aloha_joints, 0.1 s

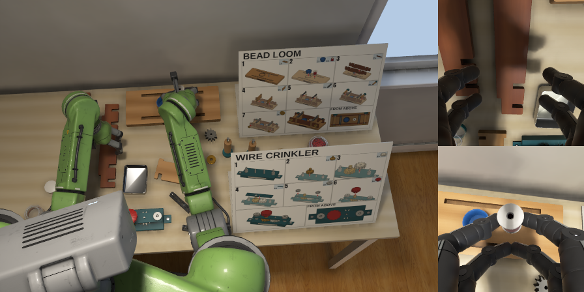R joints -22 17 12 81 19 -90 120, 657 0 114, 58 9 -81, 29 -95 10, 17, tips 18 -16 146, 18 17 146, -18 5 141, -18 -6 142. L joints 2 -21 75 48 45 -127 141, 484 214 80, 0 0 -100, 14 -99 0, 70, tips 18 43 146, 18 -43 147, -18 -43 147, -18 43 147. Torso joints 748. Base. Camera -25 -194 1469, 37 4 -93, 12 -99 0
[0.040, -0.368, 1.301, 0.843, 0.789, -2.215, 2.461, 0.56, 0.018, 0.043, 0.146, 0.018, -0.043, 0.147, -0.018, -0.043, 0.147, -0.018, 0.043, 0.147, -0.385, 0.305, 0.210, 1.414, 0.326, -1.565, 2.086, 0.14, 0.018, -0.016, 0.146, 0.018, 0.017, 0.146, -0.018, 0.005, 0.141, -0.018, -0.006, 0.142, 0.748, 0.000, 0.000, 0.000]

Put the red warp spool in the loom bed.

[0.040, -0.369, 1.301, 0.843, 0.790, -2.216, 2.461, 0.56, 0.018, 0.044, 0.146, 0.018, -0.043, 0.147, -0.018, -0.044, 0.147, -0.018, 0.043, 0.147, -0.372, 0.313, 0.183, 1.372, 0.319, -1.475, 2.186, 0.02, 0.018, 0.001, 0.139, 0.018, -0.008, 0.135, -0.018, -0.006, 0.136, -0.018, 0.005, 0.136, 0.748, 0.000, 0.000, 0.000]
